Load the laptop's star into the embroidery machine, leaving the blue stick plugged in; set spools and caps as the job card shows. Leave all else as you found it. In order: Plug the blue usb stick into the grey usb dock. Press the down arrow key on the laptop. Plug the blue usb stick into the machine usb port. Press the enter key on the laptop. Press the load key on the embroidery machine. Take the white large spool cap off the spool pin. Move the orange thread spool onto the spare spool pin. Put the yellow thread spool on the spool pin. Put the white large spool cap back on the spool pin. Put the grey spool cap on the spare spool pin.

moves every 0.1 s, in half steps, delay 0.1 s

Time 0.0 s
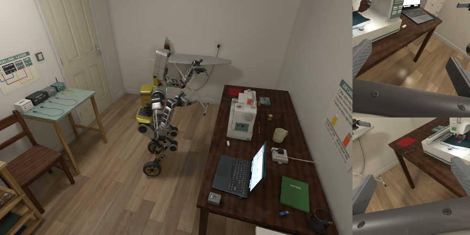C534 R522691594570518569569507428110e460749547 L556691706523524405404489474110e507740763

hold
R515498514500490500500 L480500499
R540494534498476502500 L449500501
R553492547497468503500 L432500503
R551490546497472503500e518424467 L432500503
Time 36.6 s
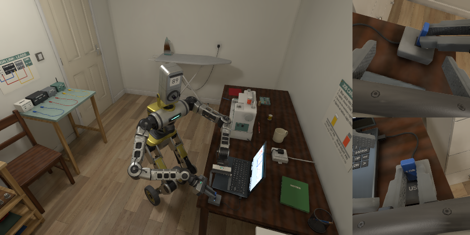C534 R548759419581550469463500407017e432729441 L554757429476557422404499529098e581718543

hold
hold
hold
L490522479
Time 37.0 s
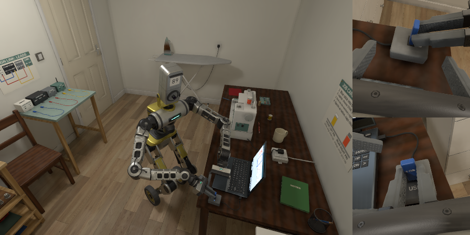C534 R548759419581550469463500407017e432729441 L552758429470555422407500536098e580720543

L481544459
L478548454
L486534462
L493518478
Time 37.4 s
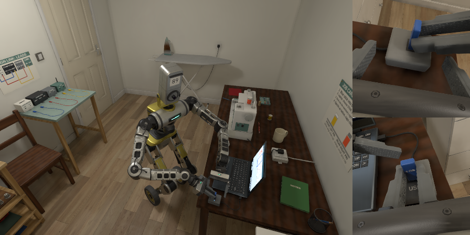C534 R548759419581550469463500407017e432729441 L549765422470556423407500537098e574724536

L497508493
hold
L500500500500500500460
L500500500500500500460
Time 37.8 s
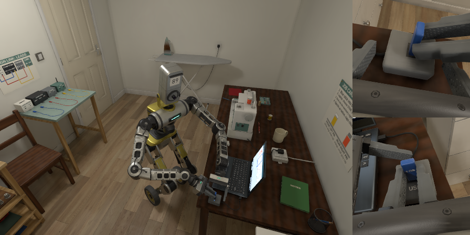C534 R548759419581550469464500407017e432729441 L548767420470555423407500536098e570725533

L500500500500500500460
L500498502500500500490
L500500500500500500490
L498500500500500500490
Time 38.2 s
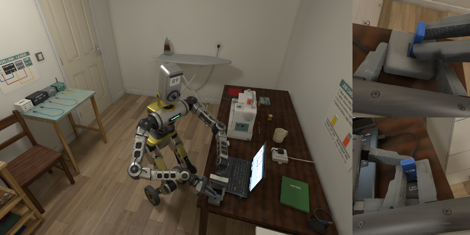C534 R548759419581550469464500407017e432729441 L548767420470556423407500536068e570725533

hold
hold
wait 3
R502490500 L500504500
R502482500 L500510500
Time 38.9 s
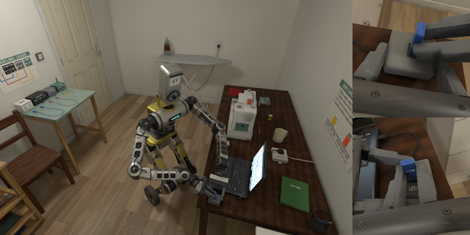C534 R548759419581550469464500407017e432729441 L548767420470555422407500536068e570725533

R502470502 L502512502
R502458502
R503444503
R503436503
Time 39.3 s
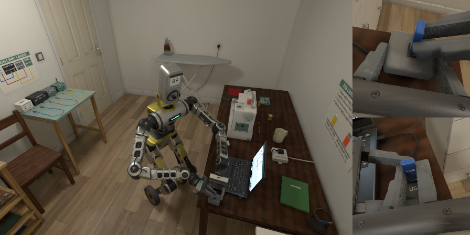C534 R548757419579552468463500407017e432727440 L548766419469553421407500537068e570725534

R496474501e497482493 L500508500502500498500
Re499488496
hold
hold
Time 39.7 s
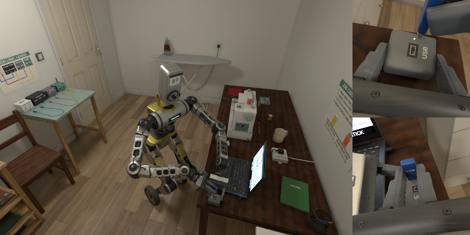C534 R548748419581550468464500407017e432724439 L548768420469555422407500536068e570726534

hold
hold
R500504498
hold
hold
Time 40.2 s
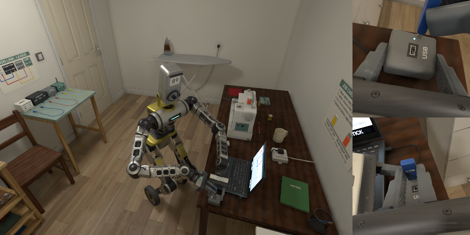C534 R548749419581550468463500407017e432724439 L548768420470555422407500536068e570726534

R500502500
hold
hold
R481490494513500497500 L500502500
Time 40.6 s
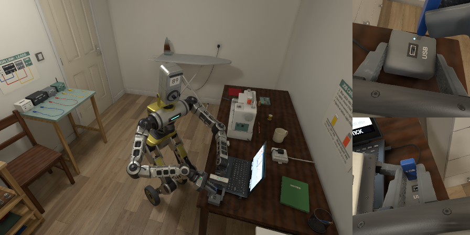C534 R548749419581550468464500407017e432724439 L548768420470555422407500536068e570726534

R461478489529500490500 L500498500502500498528
R444468483540498486500 L500496500
R438464484545498483500
R435460481547498484500
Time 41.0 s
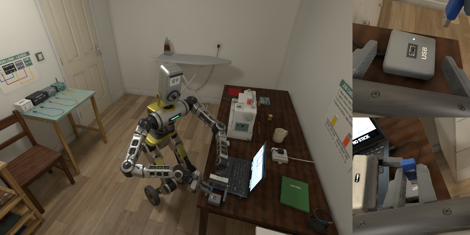C534 R540744417584550480465523409017e424719439 L548767420470556423407500536096e570725533

R435458481547498482500
R437458482549498482500
R438462484547498484500 L502496502
R447466488540498486500 L508474518
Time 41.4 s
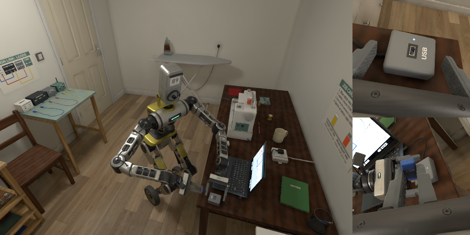C534 R526736413590543497471556423017e410714441 L548767420470556423407500536096e570725533

R461474491529498488500 L514450538
R480484496516500493500 L516428549500496500500e559448546
L510414545500492500500e554436543
L492404525500484500500
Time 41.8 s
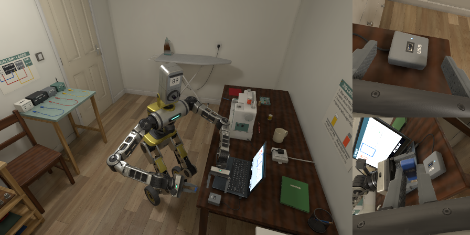C534 R519731411593536504475570434017e405713444 L551758426471556422406500535096e579719540

L475400503500478500500
L466398488500474500500
L466398486500470502500
L466398486500470502500
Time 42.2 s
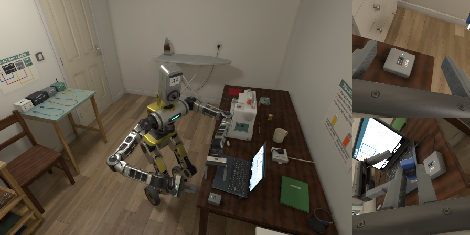C534 R519731411593536504475571434017e405713444 L546734428485556418402501519096e583706541

L466398488500470500500
L466400488500470500500
L466400488498472500500
L466400488498472500500
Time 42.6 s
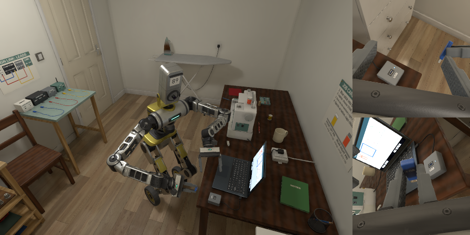C534 R519731411593536504475571434017e405713444 L539713426503555417400501497096e577695533

L466400488500470500500e443428462
L465400490500470500500e434424465
L467402491498472500500
L473418492498476500500
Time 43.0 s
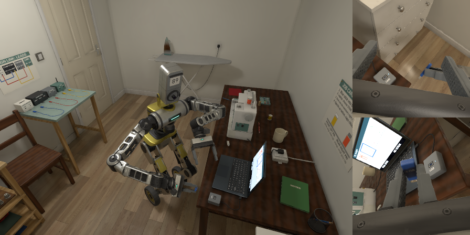C534 R519731411593536504475571434017e405713444 L532691423521555419403501475096e565680525

L479438493500482500500
L488466497
L496488499500498500500
hold
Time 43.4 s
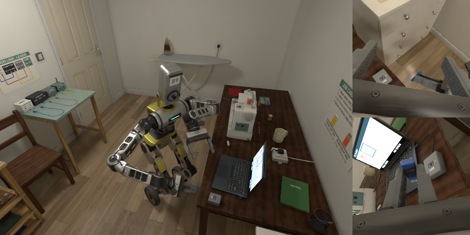C534 R519731411593536504475571434017e405713444 L528680423530555422406501465096e554671521

hold
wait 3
R500498500 L502502500
hold
hold
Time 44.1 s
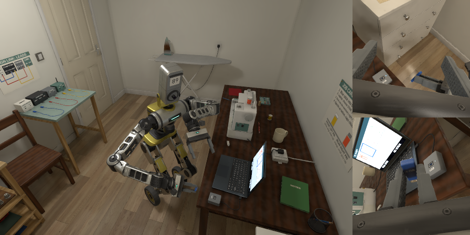C534 R519731411593536504475571434017e405713444 L528680422529555422406501465096e554671521

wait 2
B499500496
B497500490
B495500482
B492500474
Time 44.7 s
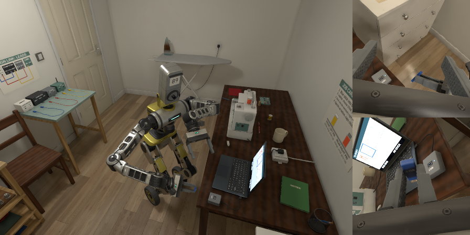C534 R517731411593537503474571434017e403713445 L527681422528555421406501467096e553671520

R498500500 L498498500 B490500467
L496498499 B488501460
B486501453
B484501447
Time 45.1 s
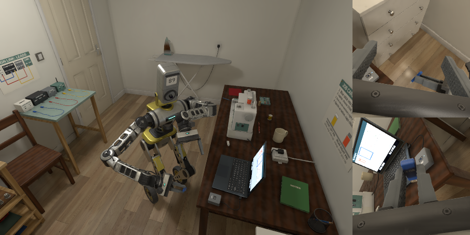C534 R500731410593536494468571437017e390713455 L511680421521555419403501475096e547671516

R498500502 B482501442
L498500500 B481501436
B479501431
R498500500 B478501426
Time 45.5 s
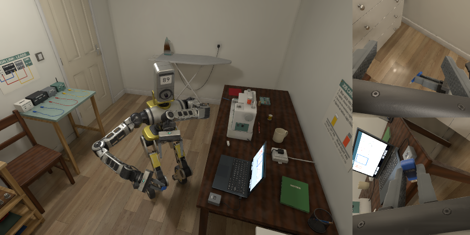C534 R471731414591536478458571443017e370713477 L483680422507555417400501492096e534671509

B477502423
B476502420
B475502418
B475502416
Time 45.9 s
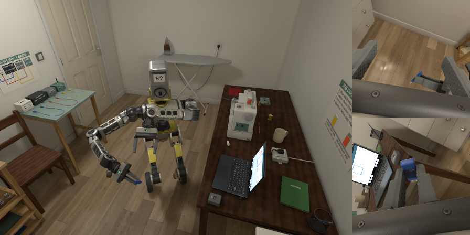C534 R433731425583536459446571454017e349713510 L447680430488555417401501515096e517671504

B475502414
L500500500 B475502414
B474502414
B474502416
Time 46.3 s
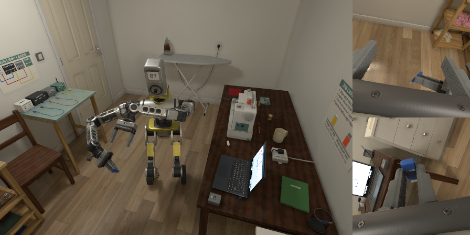C534 R396731448570536439437571469017e336713551 L411680449468555423408501539096e496671504

B475502417
B476502420
B477502422
B478501426
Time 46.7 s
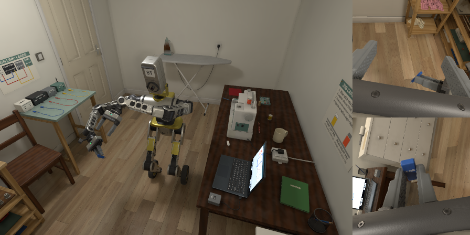C534 R369731475556536425431571483017e333713593 L384680473452555431419501558096e477671508

B479501430
B481501435
L502500498 B482501441
R500500498 B484501447
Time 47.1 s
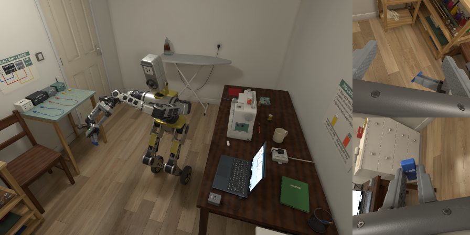C534 R347731510536536414429571500017e338713628 L361680505437555445435501576096e462671515

B486501452
R500500498 B488501458
L500500498 B490500466
R502500498 B492500474
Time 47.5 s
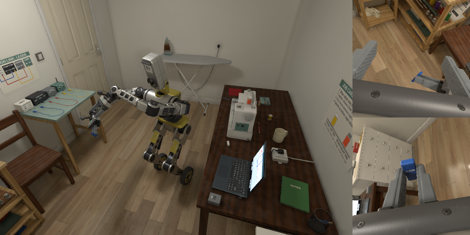C534 R338731533523536410430571510017e347713652 L351680526430555455446501584096e453671522

B494500481
R500500498 L500500498 B496500488
R500500498 L502500498
B496500504
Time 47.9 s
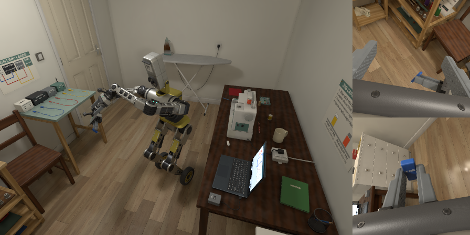C534 R336731543518536409431571515017e351713661 L348680535427555459452501588096e449671525

B489500513
B480500521
R502498500 L502498500 B471499529
B464499537
